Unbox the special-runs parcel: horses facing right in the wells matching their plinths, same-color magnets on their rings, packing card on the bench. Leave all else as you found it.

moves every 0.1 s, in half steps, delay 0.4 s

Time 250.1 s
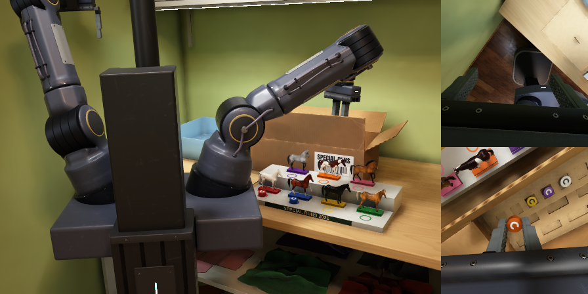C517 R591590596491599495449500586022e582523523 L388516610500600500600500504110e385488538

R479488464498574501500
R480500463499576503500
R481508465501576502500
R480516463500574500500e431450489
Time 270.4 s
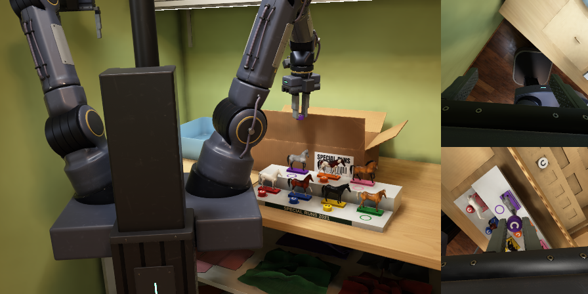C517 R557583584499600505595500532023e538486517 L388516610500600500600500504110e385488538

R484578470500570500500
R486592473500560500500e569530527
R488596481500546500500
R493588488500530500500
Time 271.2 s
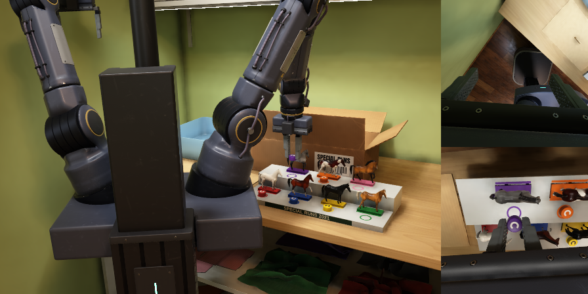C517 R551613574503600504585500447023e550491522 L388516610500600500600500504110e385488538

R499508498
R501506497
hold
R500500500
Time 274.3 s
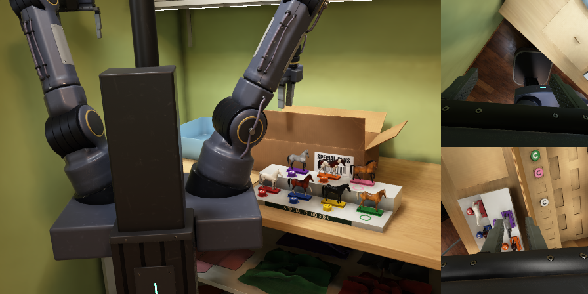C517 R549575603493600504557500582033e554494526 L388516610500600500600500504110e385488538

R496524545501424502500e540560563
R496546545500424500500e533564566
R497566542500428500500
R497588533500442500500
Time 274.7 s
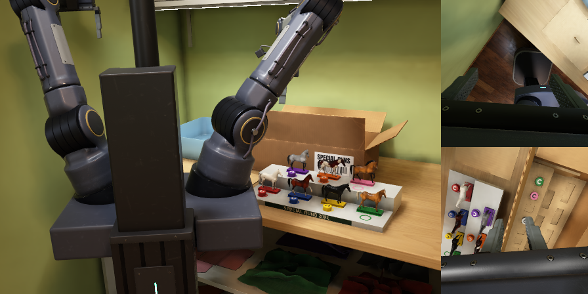C517 R548574612491600500510500600033e561502535 L388516610500600500600500504110e385488538

R498598522501460502500
R499596512503476501500
R500584504502490499500e516546521
R499550498
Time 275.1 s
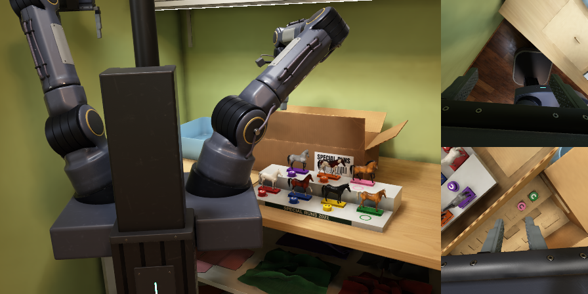C517 R548584622491599495455501590033e569515549 L388516610500600500600500504110e385488538

hold
R499498498502500499500
hold
R499502498
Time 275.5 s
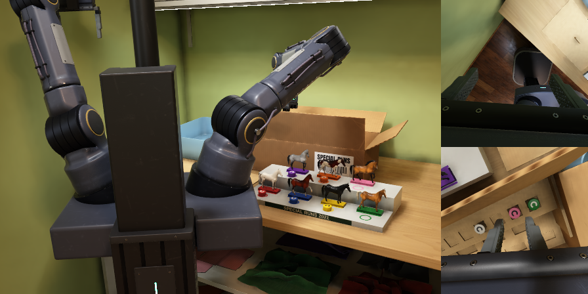C517 R547604625492599493438500578033e572527556 L388516610500600500600500504110e385488538

R499524498
R500548500500498500500
R500552500
R499542498
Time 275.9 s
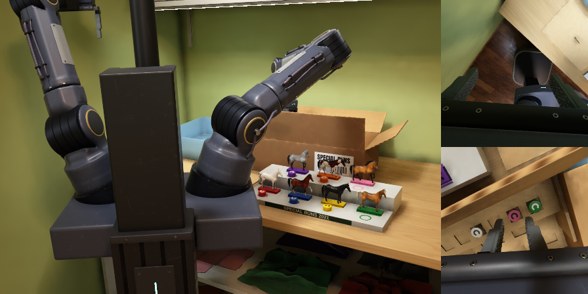C517 R547607625492599494438500578033e573528556 L388516610500600500600500504110e385488538

R498522496
hold
hold
R499498498500500500488
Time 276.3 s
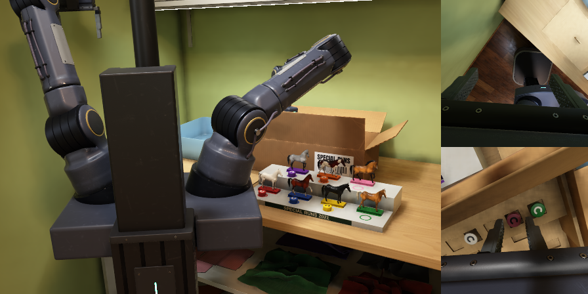C517 R548616626492599493437500578033e574533558 L388516610500600500600500504110e385488538

hold
hold
hold
R499492498
R501466497500502500500
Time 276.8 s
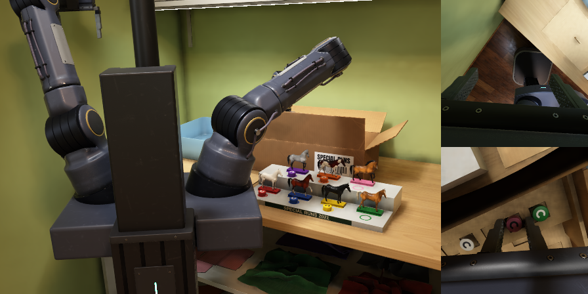C517 R548618625492599493437500578033e574533559 L388516610500600500600500504110e385488538

R500436496500502500497
R503408492500506500500e492460477
R505396488500510500500
R509388482500518500500
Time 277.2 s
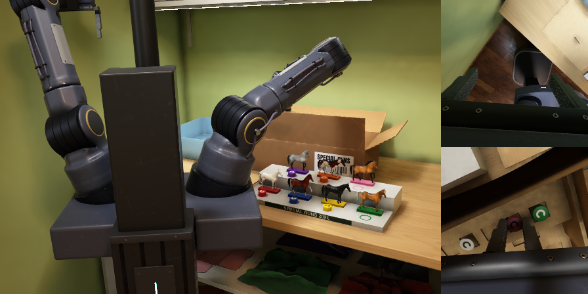C517 R548617625492599493437500578023e574532558 L388516610500600500600500504110e385488538

R511392474500524500500
R520394460500538500500
R527406448500550500500e482440432
R533430438498562501500
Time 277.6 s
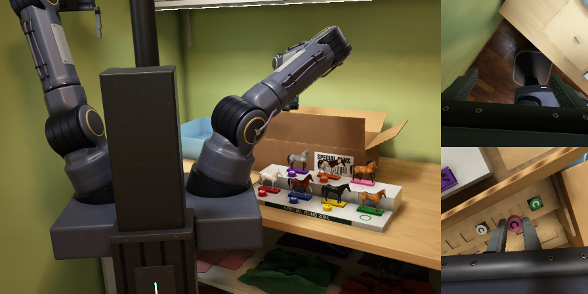C517 R548600624492599494441500580023e572524554 L388516610500600500600500504110e385488538

R539452428498572501500
R540472422500576500500
R540490422500576500500
R541508424500576500500
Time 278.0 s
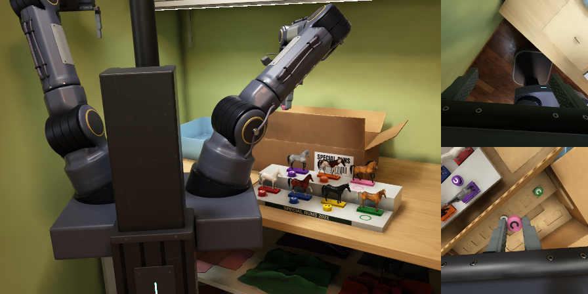C517 R552578617491600497464500593023e568510541 L388516610500600500600500504110e385488538

R543518423500578500500
R541522424500576500500
R544526420500578500500
R544530420500578500500
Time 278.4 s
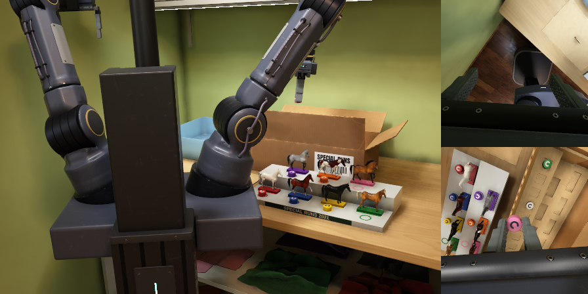C517 R561572601490599502518500598023e558497524 L388516610500600500600500504110e385488538

R545532422500576500500
R545536422500578500500
R545540422500576500500
R544546420500576500500
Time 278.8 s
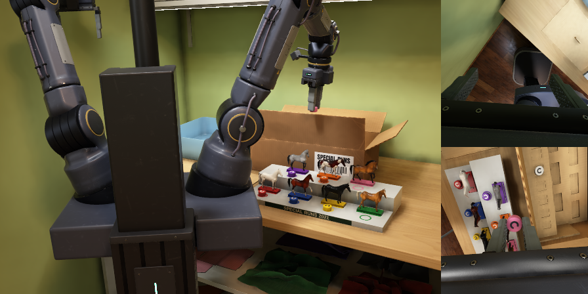C517 R572577583493599508574500567023e538486517 L388516610500600500600500504110e385488538

R544554420500576500500
R541562424500574500500
R540572425500570500500
R534582437500560500500
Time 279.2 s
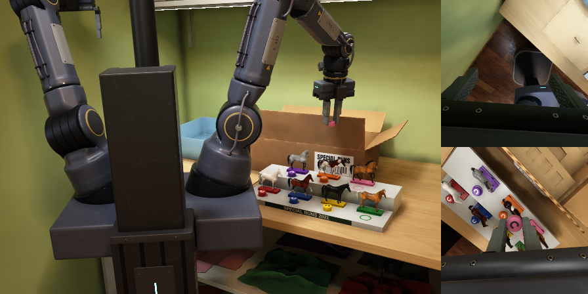C517 R580584569498599511597500522023e534484517 L388516610500600500600500504110e385488538

R528590449500548500500e576536476
R516590467499532498500e578542477
R508578480499516498500
R501556493500506500500
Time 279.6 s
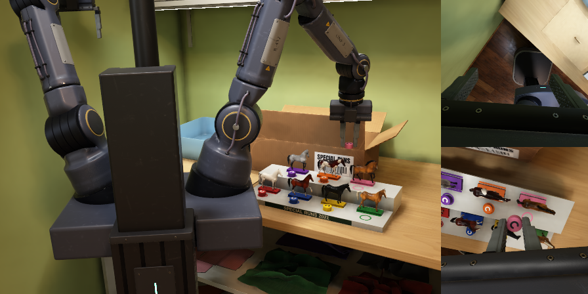C517 R590598553503599511595500468023e539486516 L388516610500600500600500504110e385488538

R499534498
R499518498
R499510498
R499506498
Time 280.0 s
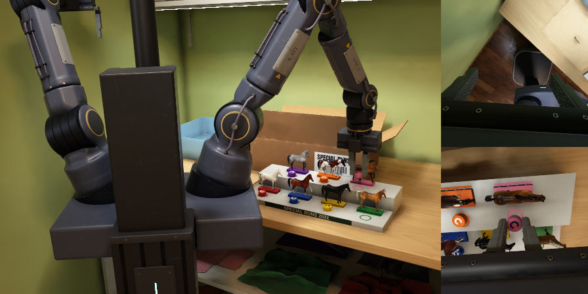C517 R594617545506599509583500445023e555494512 L388516610500600500600500504110e385488538

R499506498
hold
hold
hold
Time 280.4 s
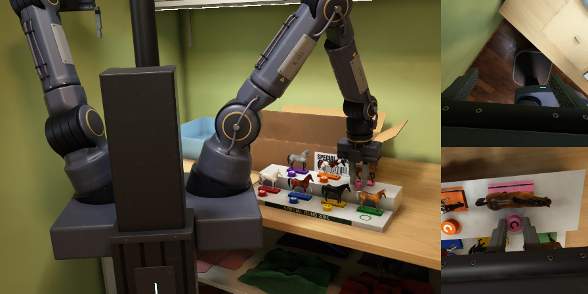C517 R594623545506599509583500444023e560497512 L388516610500600500600500504110e385488538

R499498498500500500510
hold
hold
hold
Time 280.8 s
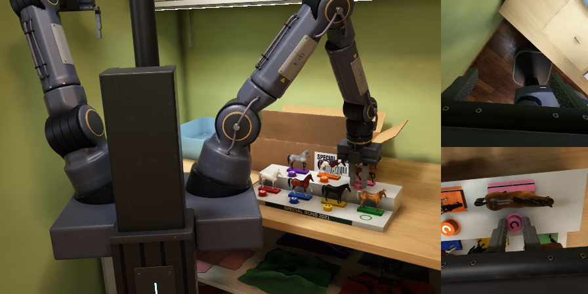C517 R594623545506599509583500444023e560498513 L388516610500600500600500504110e385488538

hold
R497474499
R496438502500496500500
R489412513500486500500
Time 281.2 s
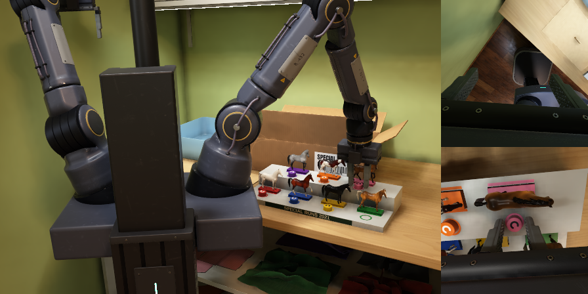C517 R594623545506599509583500444033e560498513 L388516610500600500600500504110e385488538

R480404526500474500500
R472404542500462500500
R466412552500452500500
R459422560500442500500
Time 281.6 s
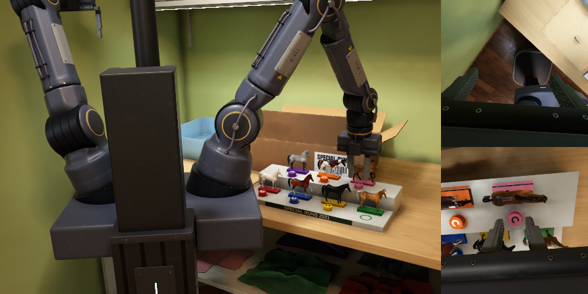C517 R594615546506599509584500446033e555494513 L389516610500600500600500504110e385488538

R454430567500434500500
R452440573501430502500
R451448573501428502500
R448452577500424500500
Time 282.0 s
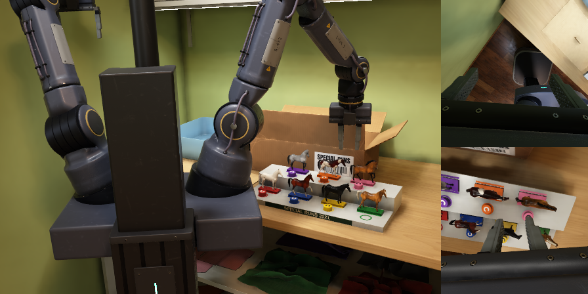C517 R586594557503599510598499480033e535485517 L388516610500600500600500504110e385488538

R448458577500426500500
R448464577500426500500
R450470576501426502500
R451474575501428502500e581536507
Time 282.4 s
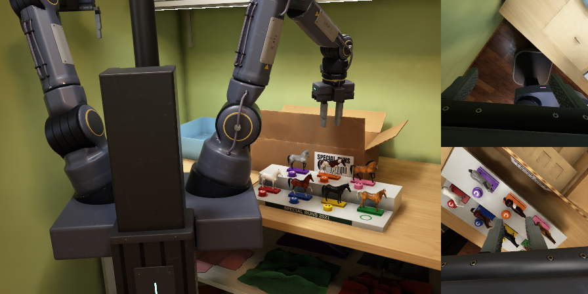C517 R577583571498599510597500526033e532484517 L388516610500600500600500504110e385488538

R451476573500428500500e592548517
R450480576502426499500
R450488576502428499500
R449496574500426500500
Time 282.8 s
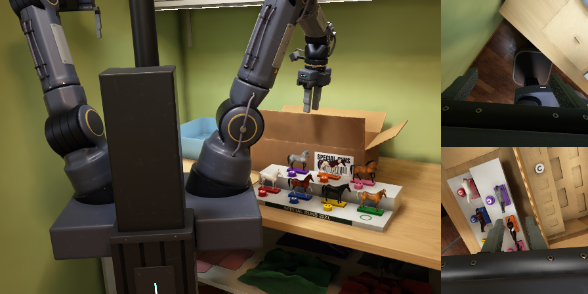C517 R566576588492599507569500573033e541487517 L388516610500600500600500504110e385488538

R449502574500424500500
R451516573500426500500
R451530575501428502500
R454550567501434502500
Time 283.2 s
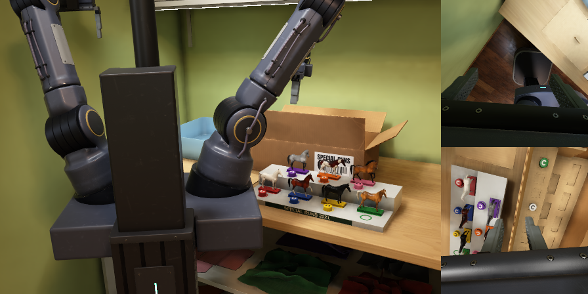C517 R555572605490600502520500598033e559498524 L388516610500600500600500504110e385488538

R462570556502444499500
R470586543502456499500e509566568
R478596532502468499500e510566553
R489594517502482499500
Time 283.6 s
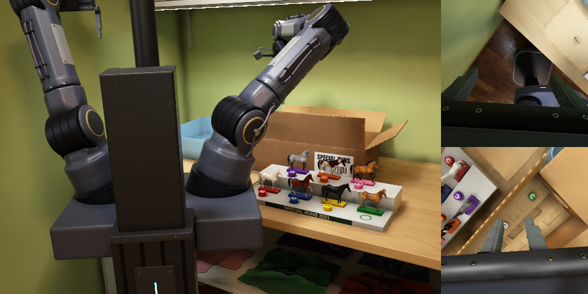C517 R545577621490599496466500594033e568512545 L388516610500600500600500504110e385488538

R493584508503492501500
R496554502501496502500
hold
hold
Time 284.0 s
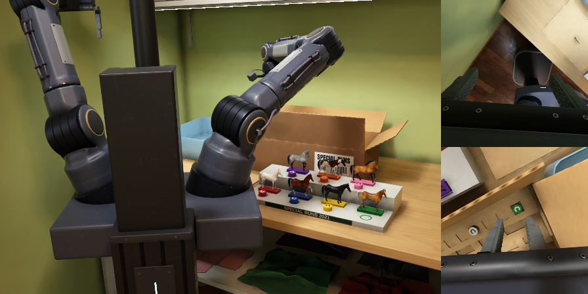C517 R539597630492599493440500580033e569526560 L388516610500600500600500504110e385488538

R498498496
hold
R499518498
R499544498502500499500
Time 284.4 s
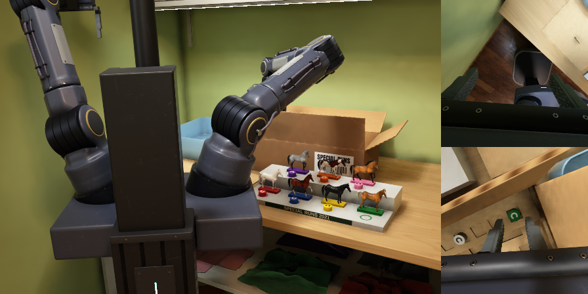C517 R539606631491599493437500578033e570532563 L388516610500600500600500504110e385488538

R500554496
R501544497
R499528498
R499510498
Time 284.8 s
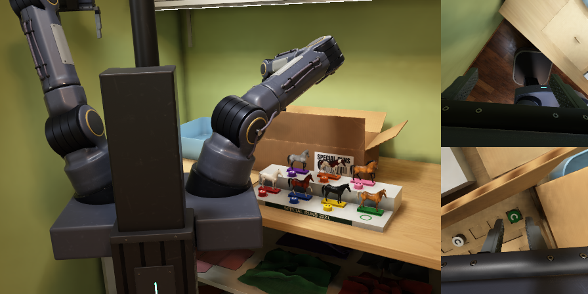C517 R538609631491599493437500578033e571532563 L388516610500600500600500504110e385488538

hold
hold
R499498498500500500488
hold
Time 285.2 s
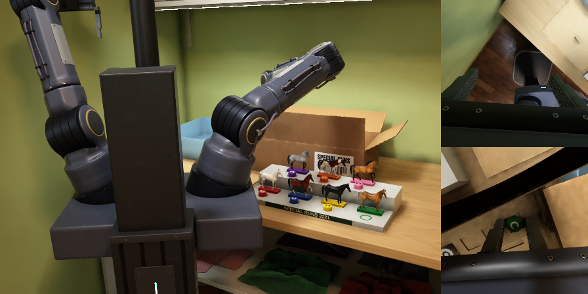C517 R538618631492599494437500578033e571536565 L388516610500600500600500504110e385488538

hold
hold
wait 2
R499490498e502502499
R499464498500500500497e500492496
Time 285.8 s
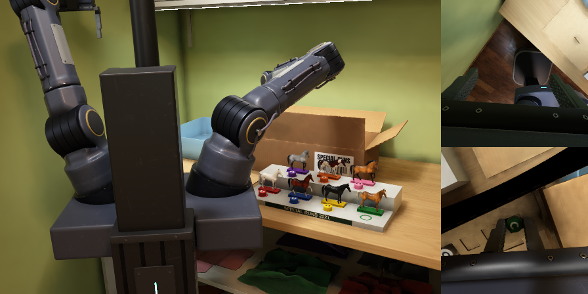C517 R538618631492599494437500578023e571536565 L388516610500600500600500504110e385488538

R501434497
R501408497
R498392496500502500500
R502386490500506500500
R506390481500514500500e489452470
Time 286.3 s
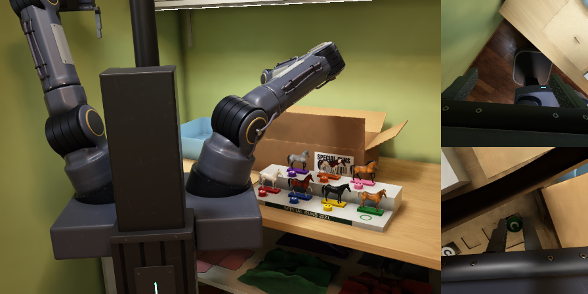C517 R538615631492599494437500578023e572536564 L388516610500600500600500504110e385488538

R516398462500526500500e495448453
R524414442500538500500e499442433
R534434423500554500500
R540458409498564501500
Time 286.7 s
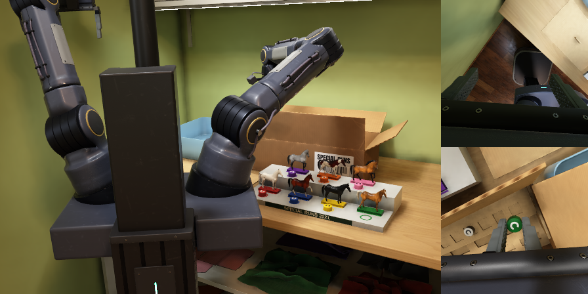C517 R539590629492599494440500580023e568522557 L388516610500600500600500504110e385488538

R542482403498570501500
R543498401498572501500
R544512400500572500500
R545520397500572500500
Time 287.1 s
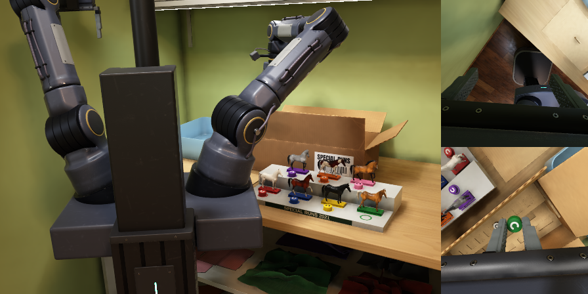C517 R544575619491600497464499593023e568512544 L388516610500600500600500504110e385488538

R544526398498572501500
R544530400497570499500
R545532402499570498500
R547532401500570500500
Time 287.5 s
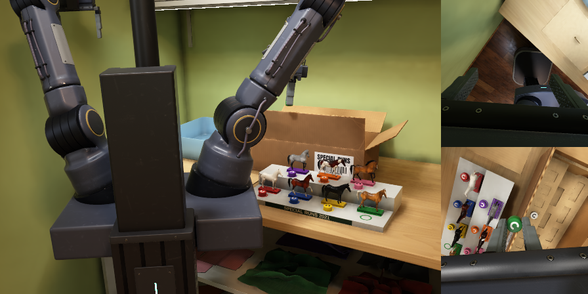C517 R554574598490599502515499599023e556495521 L388516610500600500600500504110e385488538

R545534402500568500500e446490522
R545536402500568500500e470496520
R544538400500570500500
R543540405500566500500
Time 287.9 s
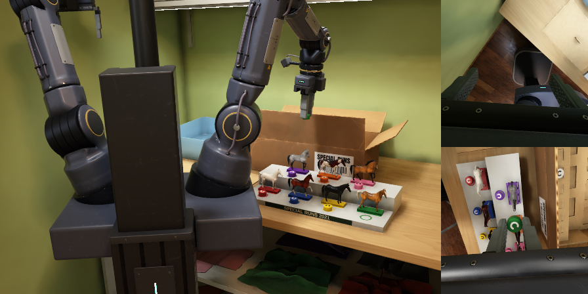C517 R563581577493600506563500577023e529483518 L388516610500600500600500504110e385488538

R545542404498566501500e533506489
R544546407498566501500e544508484
R542552408500566500500e552510482
R541554411499562498500
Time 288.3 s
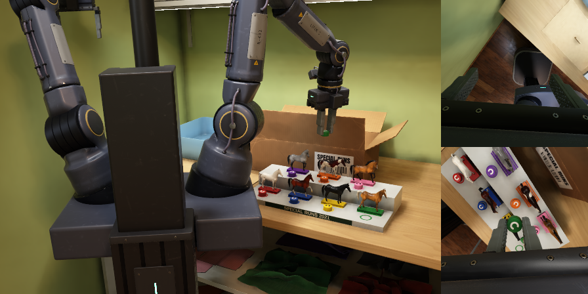C517 R573588557496599510593500536023e521481522 L388516610500600500600500504110e385488538

R538562414500558500500
R535570421500554500500
R528582433500546500500
R520588453497532499500e585544473
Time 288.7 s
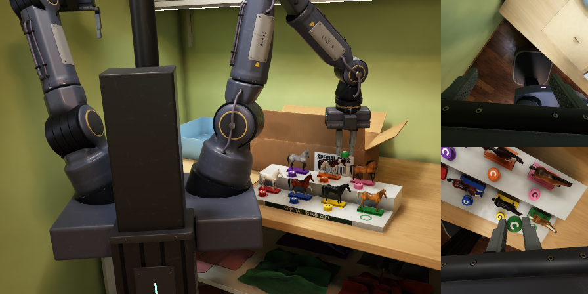C517 R582599537501599511599501487023e530483519 L388516610500600500600500504110e385488538

R510588477e580548480
R502576495499504498500e568546487
R499552498
R500530500
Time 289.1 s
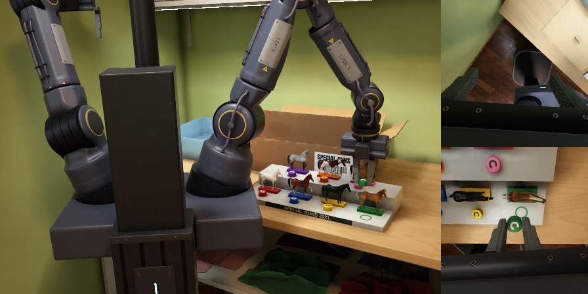C517 R590614521504599510586501449023e546489513 L388516610500600500600500504110e385488538

R499516498
R497510499
R497506499
R500504500
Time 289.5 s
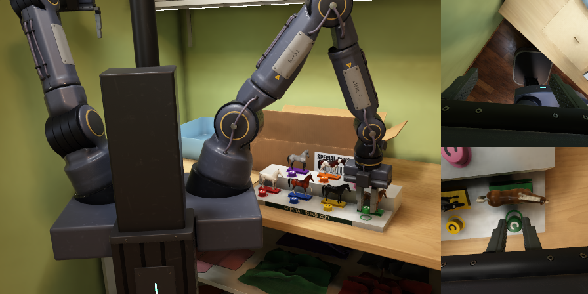C517 R591630518505600508582500443023e561498510 L389516610500600500600500504110e385488538

R502502499
hold
hold
R499500498501500502540
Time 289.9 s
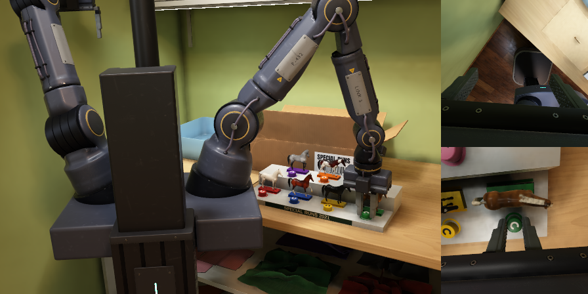C517 R591633518505600508582500443023e563501509 L388516610500600500600500504110e385488538

R499500498500500500540
R499500498500500500540
R497500499500500500540
R499498498500500500540
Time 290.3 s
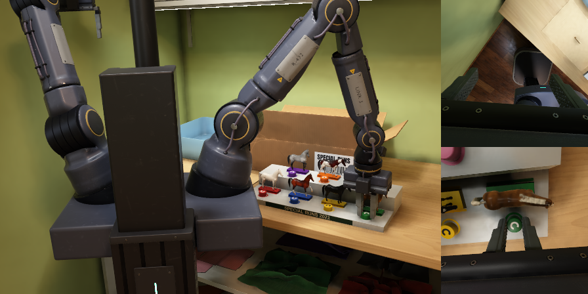C517 R591634518505599508583500443023e564501509 L388516610500600500600500504110e385488538

R499498498500500500540
R499498498500500500540
R499500498500500500539
hold
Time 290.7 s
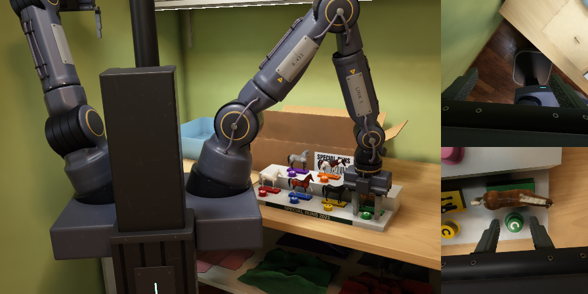C517 R591634518505600508582500443053e564501509 L388516610500600500600500504110e385488538

hold
hold
hold
R492488502
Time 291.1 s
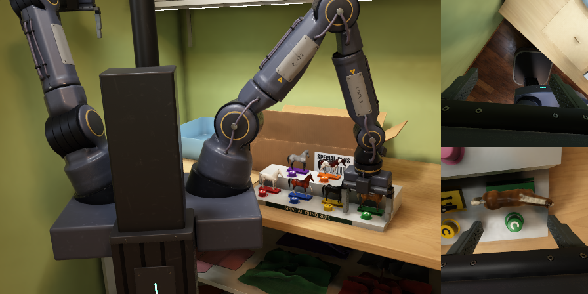C517 R591634518505600508582500443107e564501509 L388516610500600500600500504110e385488538

R473460512502500499500
R454432520
R444416523502498499500
R441414526
R441416526
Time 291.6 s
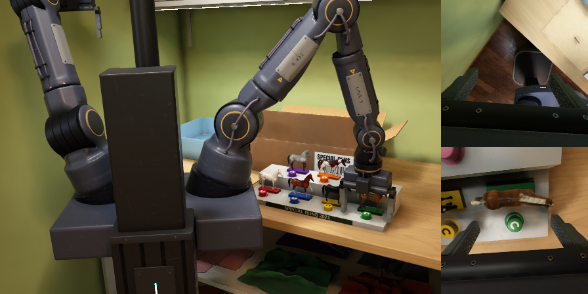C517 R591633518505600508582500443110e563500509 L389516610500600500600500504110e385488538

R441414526503500501500
R443414525
R441412526502500499500
R441414526502500499500e348498533
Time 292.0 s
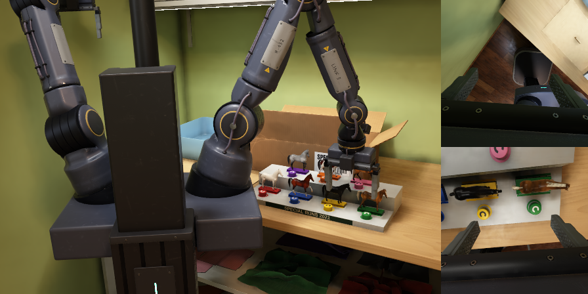C517 R580617523506599509583500444110e543488515 L388516610500600500600500504110e385488538

R443416525503500501500e355512529
R447420523503498501500e368522520
R456430519e392524509
R475460509
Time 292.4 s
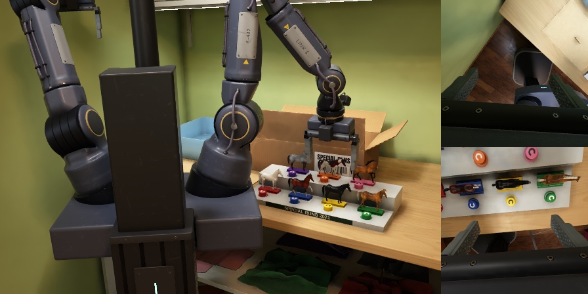C517 R568598529507599510583500444110e513481522 L388516610500600500600500504110e385488538

R494488501
hold
R504500498
hold
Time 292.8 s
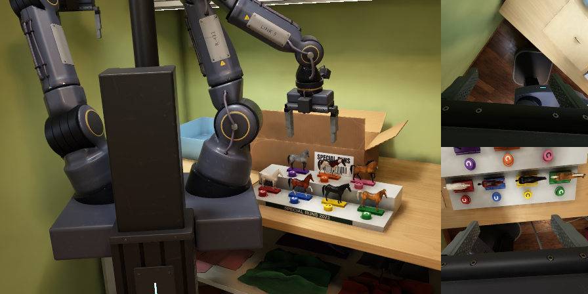C517 R556582534508599511583500445110e484485527 L388516610500600500600500504110e385488538

hold
R503500496
R504502495
hold
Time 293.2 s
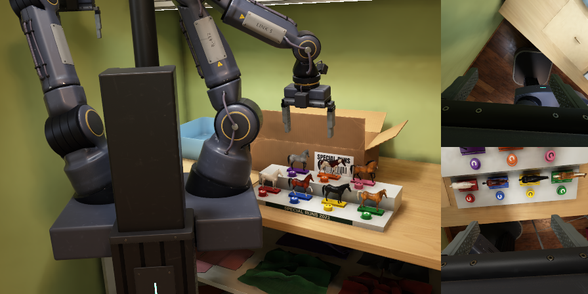C517 R555580535507599511583500445110e482485527 L388516610500600500600500504110e385488538

R501500497
hold
hold
hold
hold
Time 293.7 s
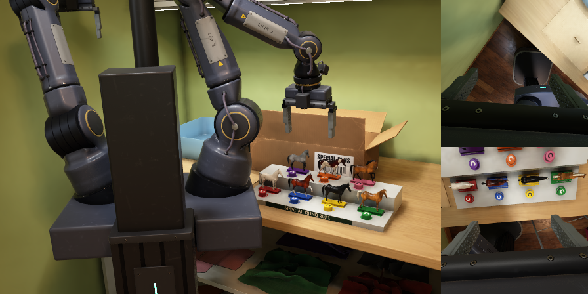C517 R556580534507599511583500445110e483485527 L388516610500600500600500504110e385488538

hold
hold
hold
hold
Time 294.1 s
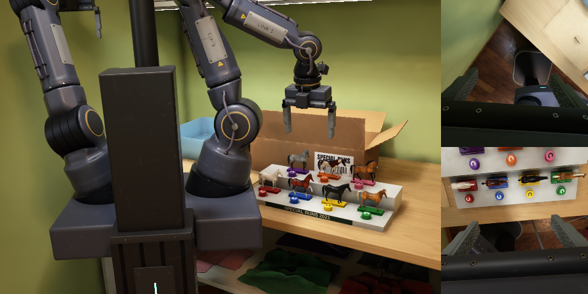C517 R556580534507599511583500445110e483485527 L388516610500600500600500504110e385488538

hold
hold
hold
hold
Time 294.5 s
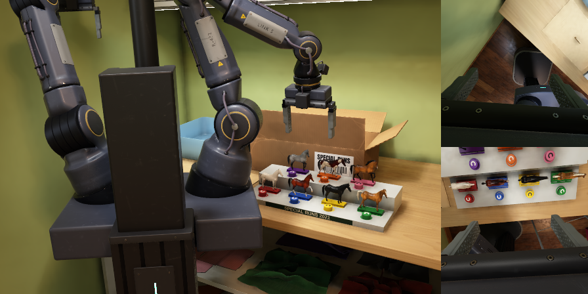C517 R556580534507599511583500445110e483485527 L388516610500600500600500504110e385488538

done
